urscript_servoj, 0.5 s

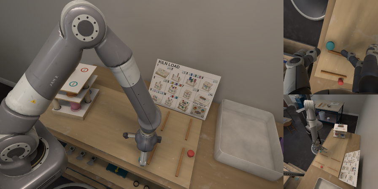R joints 12 36 -20 123 18 30 -94, 443 -221 913, 0 0 -100, 83 56 0, 66, tips 0 -45 175, 30 119 162, 0 44 178, -30 124 157. Torso joints 850. Base. Camera 56 -460 1711, 59 44 -67, 66 -75 8
servoj([0.2171, 0.6212, -0.3418, 2.1393, 0.3212, 0.5204, -1.6443])
rq_move(145)
set_thumb([0.000, -0.045, 0.175])
set_index([0.030, 0.119, 0.162])
set_middle([0.000, 0.044, 0.178])
set_ring([-0.030, 0.124, 0.157])
set_torso([0.850])
set_base([0.000, 0.000, 0.0000])

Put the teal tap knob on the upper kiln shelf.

servoj([0.2466, 0.6759, -0.3127, 2.1328, 0.3971, 0.4711, -1.6931])
rq_move(177)
set_thumb([0.000, -0.033, 0.175])
set_index([0.030, 0.124, 0.157])
set_middle([0.000, 0.032, 0.178])
set_ring([-0.030, 0.125, 0.158])
set_torso([0.848])
set_base([0.000, 0.000, 0.0001])
